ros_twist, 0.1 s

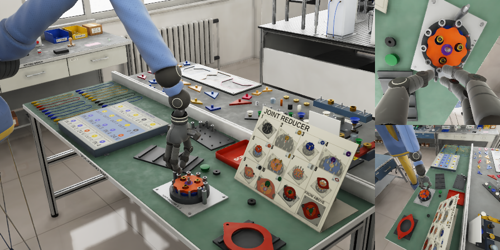R 166 -892 97, -1 6 -100, -96 29 2, 14, tips 0 -18 176, 15 20 178, -15 16 178. Base. Camera -1157 -1422 905, 85 32 -41, 32 -94 -6

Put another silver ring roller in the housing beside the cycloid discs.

twist: {linear: {x: 0.135, y: 0.033, z: 0.098}, angular: {x: -0.01, y: 0.01, z: 0.09}}
gripper: {position: 0.014}
thumb: {thumb_x: 0.000, thumb_y: 0.000, thumb_z: 0.000}
index: {index_x: 0.000, index_y: 0.000, index_z: 0.000}
middle: {middle_x: 0.000, middle_y: 0.000, middle_z: 0.000}
cmd_vel: {linear: {x: 0.000, y: 0.000}, angular: {z: 0.00}}
